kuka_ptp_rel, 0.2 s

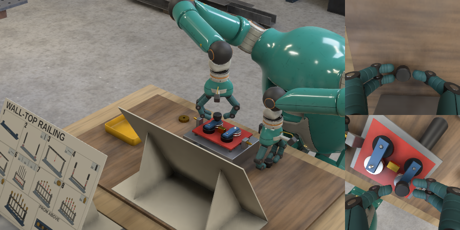R joints 144 52 -94 103 119 -82 123, 449 -34 107, -2 -1 -100, 70 -71 -1, 38, tips 0 -28 130, 12 27 131, -12 27 131. L joints 135 74 -100 127 -76 74 85, 414 164 18, 0 2 -100, 99 14 0, 33, tips 0 28 130, 12 -24 130, -12 -22 131. Torso joints 362. Base. Camera 1591 1067 1082, -56 -65 -52, -76 65 1

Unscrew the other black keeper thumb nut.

R: PTP_REL {A1 0.50, A2 0.13, A3 -0.79, A4 0.23, A5 0.23, A6 0.55, A7 -0.89}
L: PTP_REL {A1 1.79, A2 0.67, A3 1.48, A4 -0.67, A5 2.70, A6 2.23, A7 -0.96}
L: GRIP(39.1)
L: SET_thumb({thumb_x 0.0, thumb_y -1.5, thumb_z -0.5})
